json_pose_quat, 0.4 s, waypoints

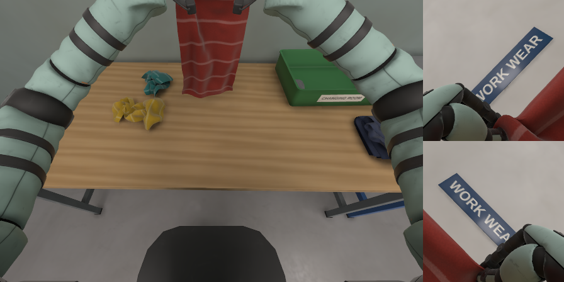R 701 -99 424, 81 9 -58, 58 6 81, 0, tips 14 31 106, 18 42 105, 5 41 106. L 702 86 423, 81 -9 -59, -58 6 -81, 0, tips 14 -31 105, 19 -42 105, 5 -42 105. Base. Head 0 48. Camera 149 0 534, 55 0 -84, 0 -100 0
{"right": {"position": [0.701, -0.099, 0.424], "rotation": [0.305, 0.596, 0.661, 0.339], "gripper": 0.000, "thumb": [0.014, 0.031, 0.106], "index": [0.018, 0.042, 0.105], "middle": [0.005, 0.041, 0.106]}, "left": {"position": [0.702, 0.086, 0.423], "rotation": [0.304, -0.596, 0.661, -0.339], "gripper": 0.000, "thumb": [0.014, -0.031, 0.105], "index": [0.019, -0.042, 0.105], "middle": [0.005, -0.042, 0.105]}, "base": [0.000, 0.000, 0.000], "head": [-0.001, 0.839]}

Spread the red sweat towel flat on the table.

{"right": {"position": [0.757, -0.099, 0.415], "rotation": [0.320, 0.591, 0.652, 0.352], "thumb": [0.016, 0.062, 0.091], "index": [0.015, 0.023, 0.096], "middle": [0.004, 0.031, 0.100]}, "left": {"position": [0.757, 0.087, 0.415], "rotation": [0.318, -0.591, 0.652, -0.352], "thumb": [0.016, -0.062, 0.090], "index": [0.015, -0.023, 0.095], "middle": [0.004, -0.032, 0.100]}, "head": [-0.002, 0.839]}
